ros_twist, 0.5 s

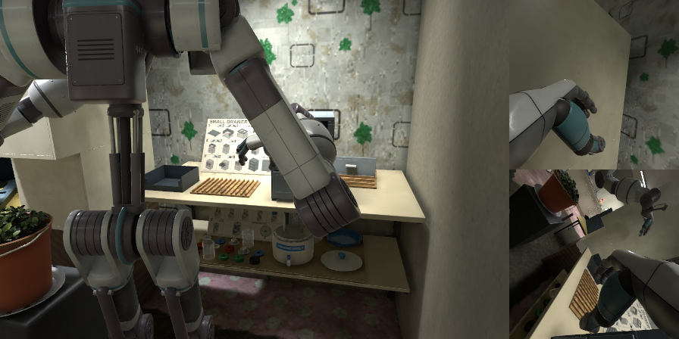R 424 -276 931, 54 11 -84, 9 98 19, 84, tips 22 3 154, 29 110 155, 6 106 154. L 656 297 1218, 79 -10 -60, -47 -73 -49, 56, tips 22 -20 153, 30 -96 155, 6 -96 154. Base. Camera -828 -343 1253, 96 6 -27, 5 -100 -3

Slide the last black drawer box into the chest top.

right_twist: {linear: {x: 0.139, y: 0.245, z: -0.049}, angular: {x: 0.11, y: 0.20, z: -0.04}}
right_gripper: {position: 0.046}
right_thumb: {thumb_x: 0.000, thumb_y: 0.034, thumb_z: 0.000}
right_index: {index_x: 0.000, index_y: -0.035, index_z: 0.000}
right_middle: {middle_x: 0.000, middle_y: -0.034, middle_z: 0.000}
left_twist: {linear: {x: 0.000, y: 0.000, z: 0.000}, angular: {x: 0.00, y: 0.00, z: 0.00}}
left_gripper: {position: 0.056}
left_thumb: {thumb_x: 0.000, thumb_y: 0.000, thumb_z: 0.000}
left_index: {index_x: 0.000, index_y: 0.000, index_z: 0.000}
left_middle: {middle_x: 0.000, middle_y: 0.000, middle_z: 0.000}
cmd_vel: {linear: {x: 0.000, y: 0.000}, angular: {z: 0.000}}
